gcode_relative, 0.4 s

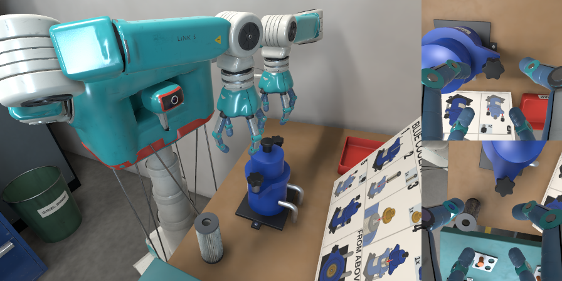R 417 -12 300, -1 0 -100, 96 -29 -1, 70, tips 0 -46 123, 37 0 123, 0 37 123, -37 0 123. L 370 184 263, -1 0 -100, -90 44 1, 71, tips 0 46 124, 38 0 124, 0 -38 124, -38 0 124. Base. Camera 712 -343 596, -64 54 -54, 69 71 -12

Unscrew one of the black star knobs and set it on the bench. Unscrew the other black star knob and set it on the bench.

T1 G91 G1 X1.6 Y20.4 Z-41.8 A-0.1 B-0.2 C-32.4 S50.8
T1 M100 (thumb) 0.0 8.2 0.1
T1 M100 (index) -0.3 0.0 0.1
T1 M100 (middle) 0.0 -0.3 0.1
T1 M100 (ring) 0.3 0.0 0.1
T2 G91 G1 X0.7 Y-4.3 Z-20.6 A0.0 B-0.4 C-30.1 S50.6
T2 M100 (thumb) 0.0 -4.8 -1.0
T2 M100 (index) -5.1 0.0 -0.9
T2 M100 (middle) 0.0 5.1 -0.9
T2 M100 (ring) 5.1 0.0 -0.9
